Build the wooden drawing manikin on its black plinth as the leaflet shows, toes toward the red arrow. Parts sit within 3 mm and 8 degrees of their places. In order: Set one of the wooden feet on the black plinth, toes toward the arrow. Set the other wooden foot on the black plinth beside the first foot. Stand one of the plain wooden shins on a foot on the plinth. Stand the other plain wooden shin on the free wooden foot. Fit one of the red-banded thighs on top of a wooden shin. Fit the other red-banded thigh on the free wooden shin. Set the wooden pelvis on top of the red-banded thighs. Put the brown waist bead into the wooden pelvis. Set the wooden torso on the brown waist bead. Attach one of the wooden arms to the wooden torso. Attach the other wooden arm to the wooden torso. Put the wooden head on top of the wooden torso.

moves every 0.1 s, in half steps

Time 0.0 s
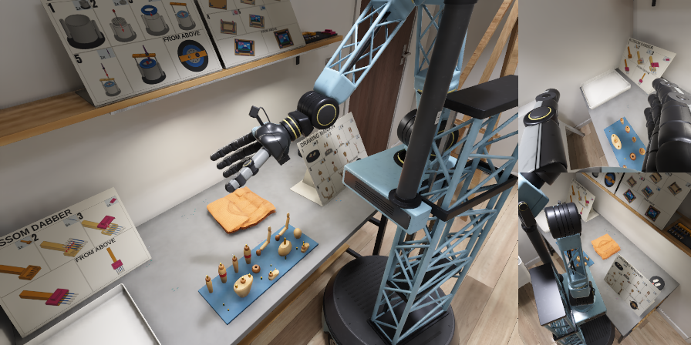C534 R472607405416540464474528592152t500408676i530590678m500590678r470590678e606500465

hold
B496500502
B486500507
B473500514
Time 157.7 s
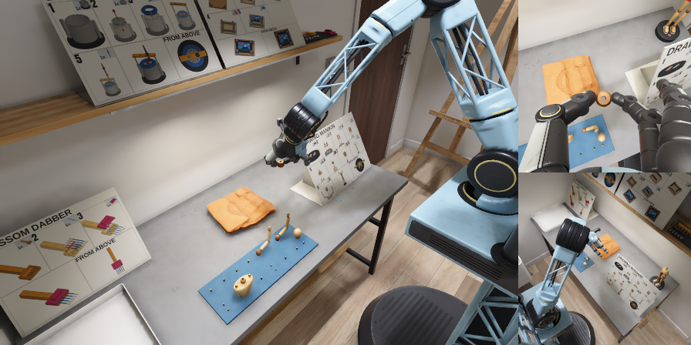C534 R510653490480583553593500535024t500473676i530595676m500521678r470596676e607521471

R535452595500494500500t500506498i500499500m500491497
R536456597500494500500t500507498m500490497r500499500
R536458597t500508498m500488496
R536460597t500510497m500486495
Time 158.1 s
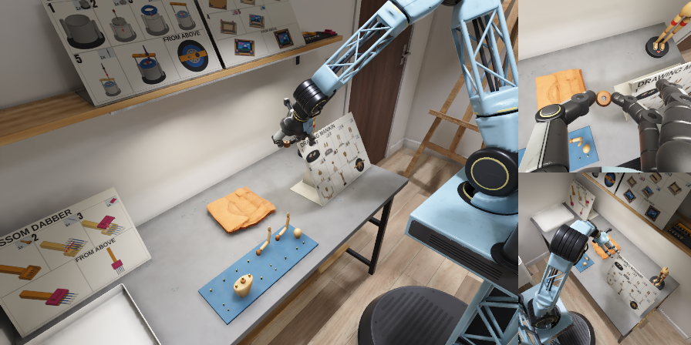C534 R517644510478583551592500539025t500473676i530595676m500521678r470595676e622515471

R537464598t500508498m500488496
R536468600t500505498m500492497
R535476602t500506498m500490497
R538482603t500508498m500488496
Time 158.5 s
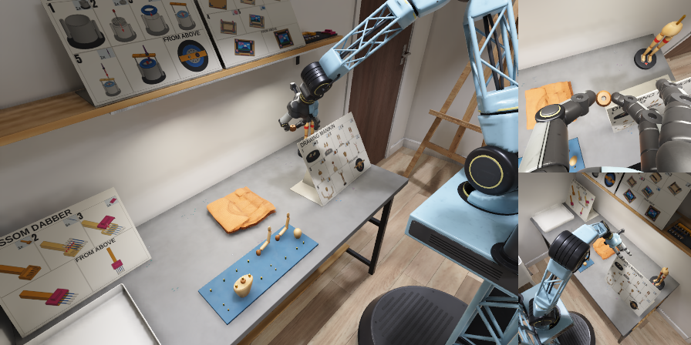C534 R524638532478583551592500539025t500473676i530595676m500521678r470595676e631513474

R539488605t500509497m500487495
R541494603t500508498m500488496
R541500603t500509497m500487495
R539506602t500510497m500485495
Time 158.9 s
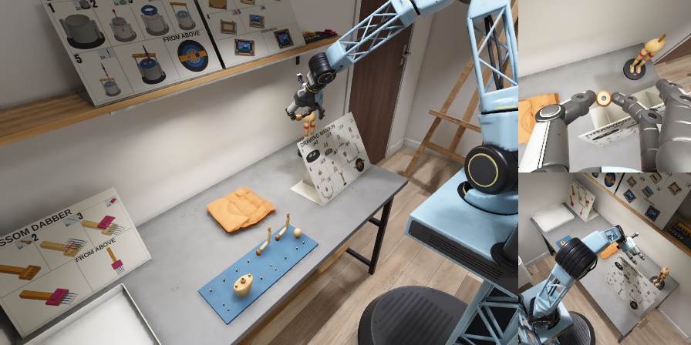C534 R533637554478583551592500539024t500473676i530595676m500521678r470595676e637516480

R539510602t500511497m500483494
R539514602t500512496
R542516602
R541518601
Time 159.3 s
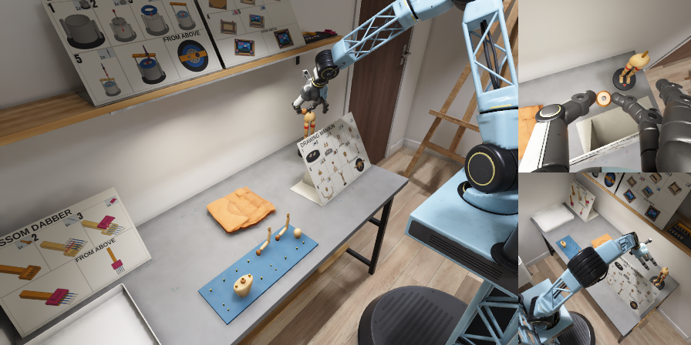C534 R541640576478583551592500539024t500474676i530595676m500521678r470595676e642521491

R539518597
R538518593
R534516584
R529514570t500509497i500499501m500485495
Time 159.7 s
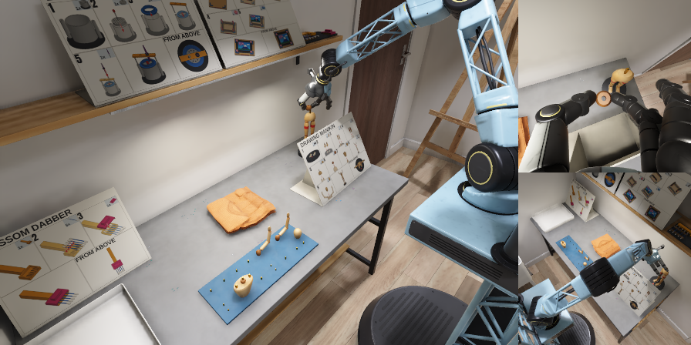C534 R548643595478583551592500539024t500474676i530595676m500521678r470595676e647528501

R521510554t500508497m500487495r500499500
R516506540t500507498m500489496
R508502521t500505499m500492498
R503500508i500501499r500502499
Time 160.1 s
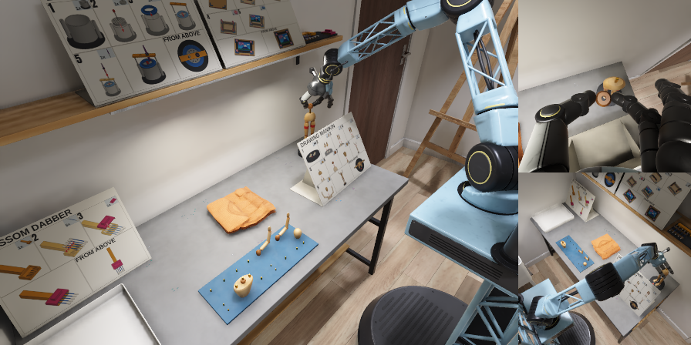C534 R551645602478583551592500539025t500473676i530594677m500521678r470594676e649533506

Ri500502499r500503499
Ri500503499m500492497
R501500502
R504502512
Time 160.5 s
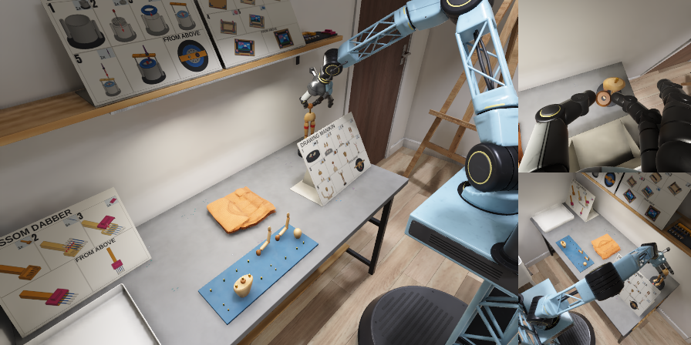C534 R551645602478583552592500539025t500473676i530597675m500521678r470597675e649532506

R505504528500498500500
R507506541
R509506548
R507508544
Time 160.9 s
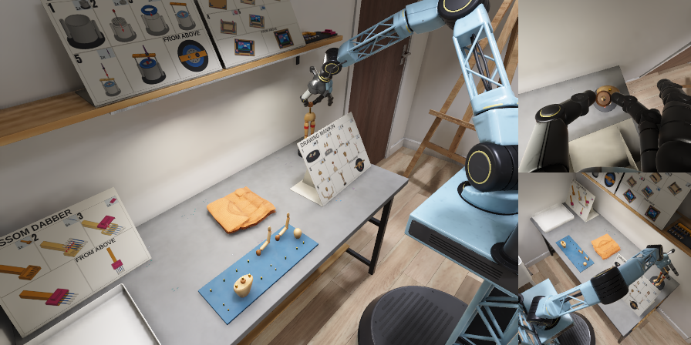C534 R553646611478583551592500540025t500473676i530597676m500521678r470597675e651537511

R508508539
R507512527
R504514512
R501510504
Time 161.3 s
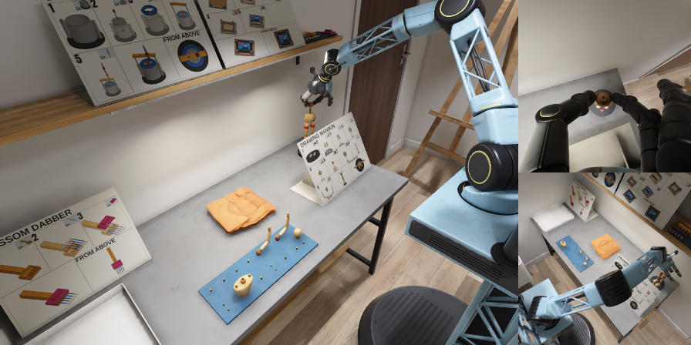C534 R554649615478583551592500540025t500473676i530597676m500521678r470597675e651541515

hold
R500498500
hold
hold
R500502500
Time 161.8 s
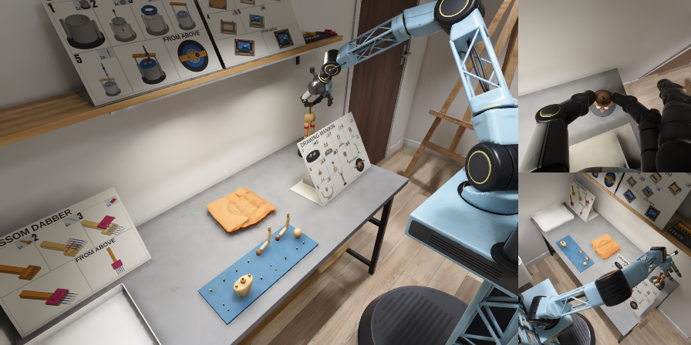C534 R554649616478583551592500539025t500473676i530597676m500521678r470597675e651541515

R500506500
R500508500
R500508500
R500508500
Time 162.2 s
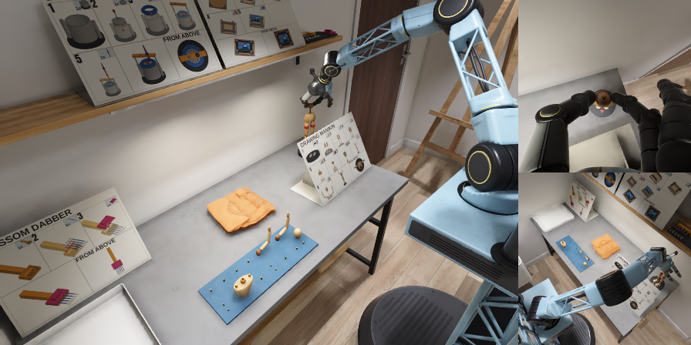C534 R554650616478583551592500539025t500473676i530597676m500521678r470597675e651542515

R500510500
R500512500
R500512500
R500512500
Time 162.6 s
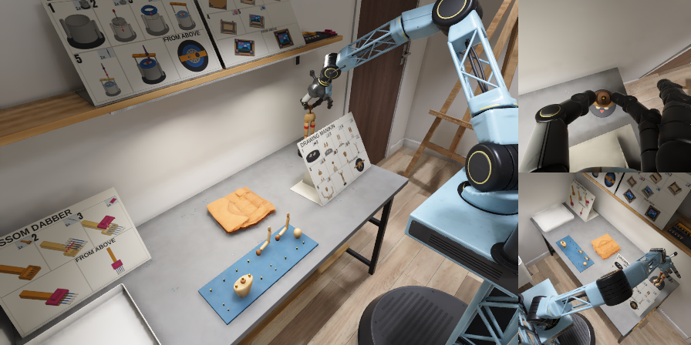C534 R554653616478583552592500539025t500473676i530597676m500521678r470597675e650542516

R499512498
R499512498
R502512499
R502512499
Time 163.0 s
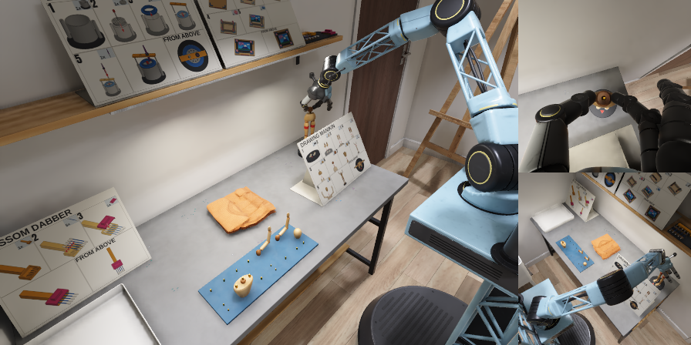C534 R553655616478583552592500540025t500473676i530597676m500521678r470597675e649543517

R502512499
R500512500
R500512500
hold
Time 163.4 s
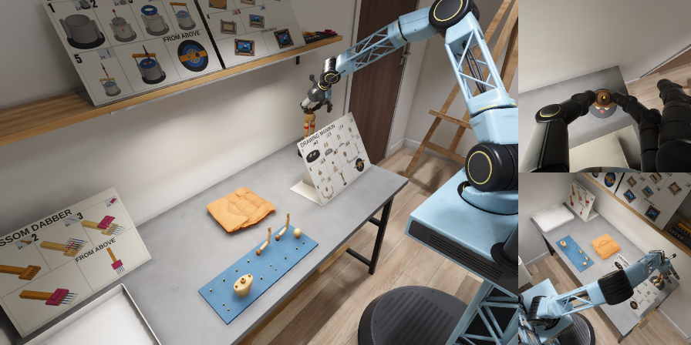C534 R554658616478583551592500539025t500473676i530597676m500521678r470597675e649544517

R500502500
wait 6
Rt500504499m500495499r500501500
Rt500501500m500498500r500501500
Rt500499500m500501500r500499500
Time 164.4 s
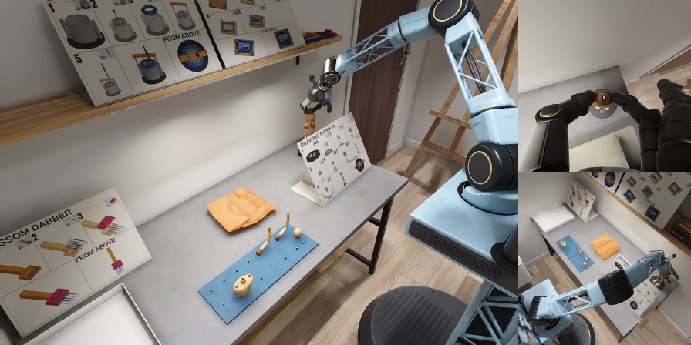C534 R554658616478583552592500539026t500472676i530597676m500522678r470598675e649544517

Rr500499500
Rt500499500
Rt500499500m500501500
Rt500496500m500504500
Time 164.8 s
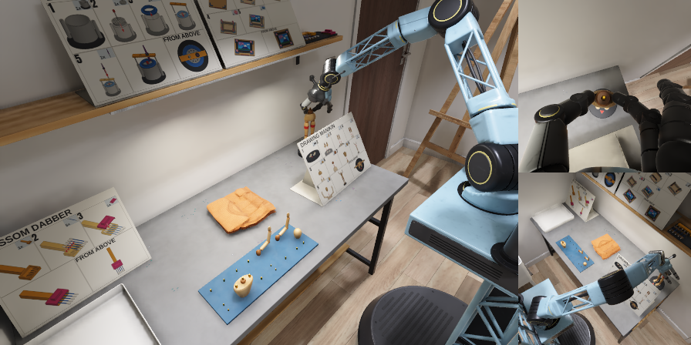C534 R554658616478583552592500539029t500471676i530597676m500523678r470597675e649544517

Rt500495500m500504500
Rt500497500i500506497m500505500r500507497
Rt500500499i500516490r500517490
R500494500i500516490r500520488
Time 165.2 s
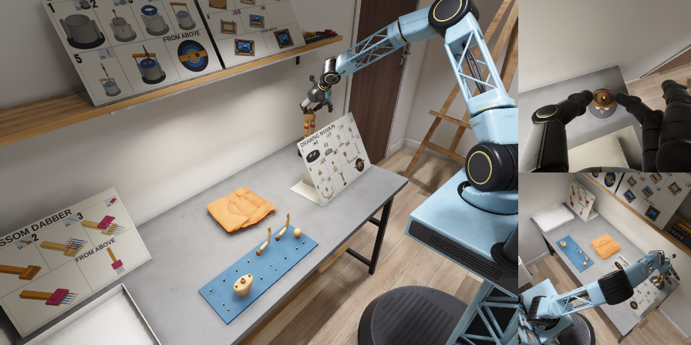C534 R554658616478583552592500539037t500468676i530607670m500528678r470607670e649544517

R499474498t500501500i500516489r500518488
R496454488t500499500i500513490m500502500r500512491
R486450456500496500500t500495500i500510492m500506500r500507494
R473458423502494499500t500492500m500508500
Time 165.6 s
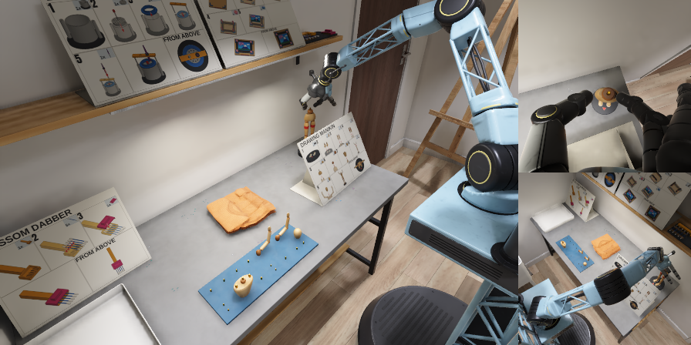C534 R552650610477583551591500541042t500466676i530622659m500532678r470623659e650540514

R464468403502494499500i500503497
R459478397500492497500t500496500i500502499r500501499
R462484397499492498500r500501499
R463486394500492500500
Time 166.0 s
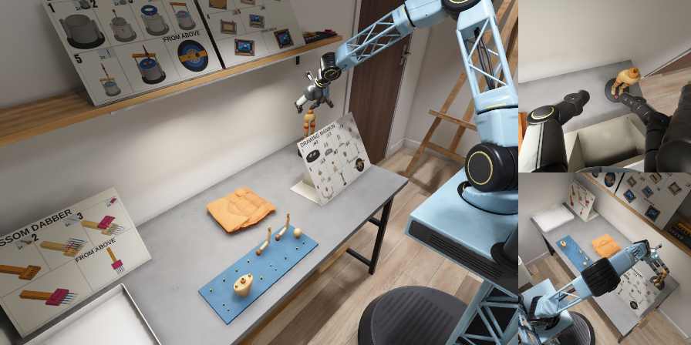C534 R544645588475582551589499546052t500461676i530625657m500537678r470624657e646529502

R462484393500490500500
R461484393502490499500
R462486397502488499500
R462486397500488500500
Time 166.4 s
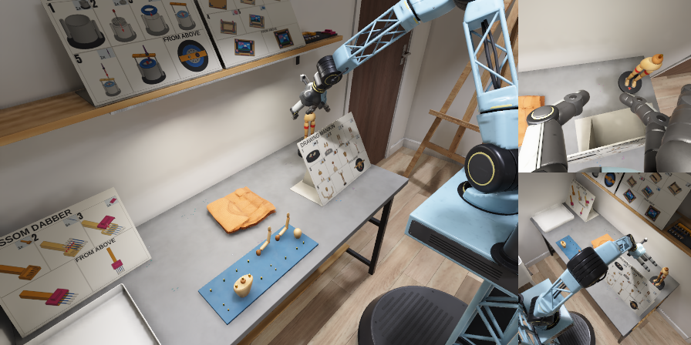C534 R536642565471581551585498552052t500461676i530625657m500537678r470625657e642521490

R463486394500486500500
R464486396502486499500
R463486394503484500500
R463488394501484502500
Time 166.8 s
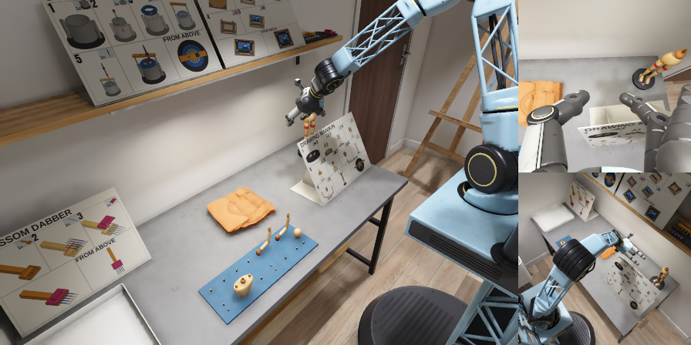C534 R528639543465580549579497561052t500461676i530625657m500537678r470625657e640515479

R463492394501482502500
R461498395503480500500
R462504397503478500500
R464508396502478503500
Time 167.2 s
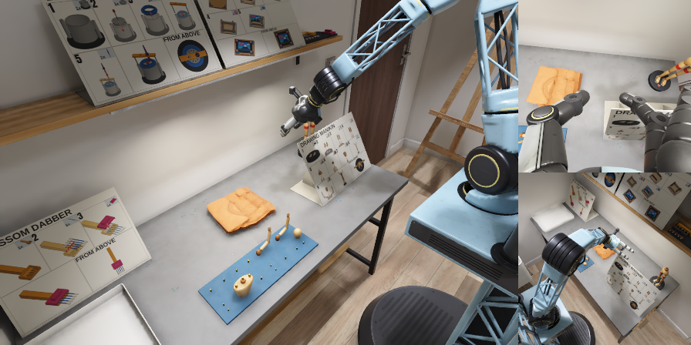C534 R520638521458579545570496572052t500461676i530625657m500537678r470625657e637511470

R465512398502476503500
R464518396502476503500
R462524397503474505500
R463528399503474505500
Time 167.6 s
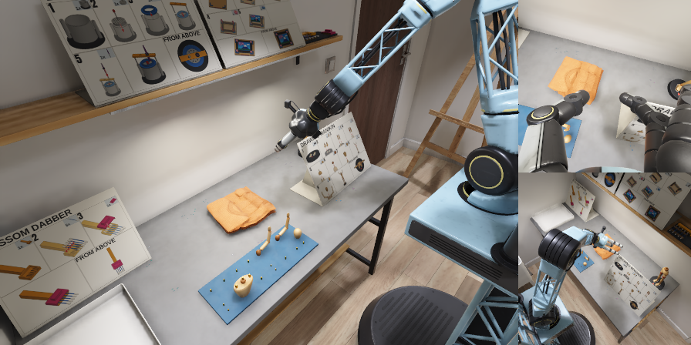C534 R512643499448576539556496583052t500461676i530625657m500537678r470625657e632510466

R463530399503472505500e475516527
R464534400503472505500e474524543
R466536402502470506500
R464536400502470506500
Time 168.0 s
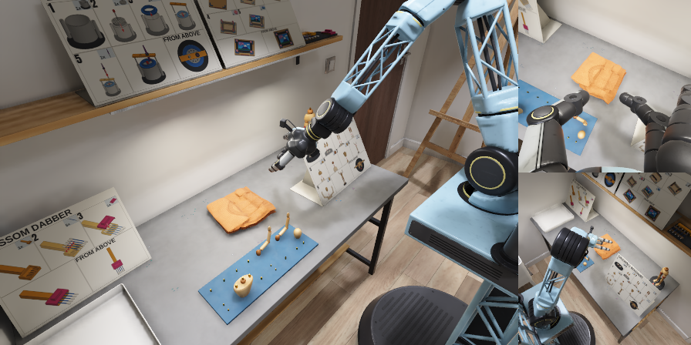C534 R504650477438573529538495593052t500461676i530625657m500537678r470625657e626514473

R463536402503470508500
R463536402501468509500
R463536402501468509500
R466536402501468509500e445562561
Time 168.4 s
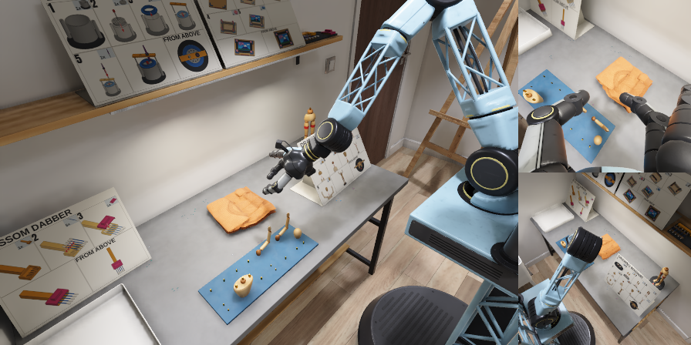C534 R496657456430569516516494598052t500461676i530625657m500537678r470625657e616524484

R464536400501468509500e441568558
R464538403501468509500e437572554
R464540403499466508500
R465542405499466508500
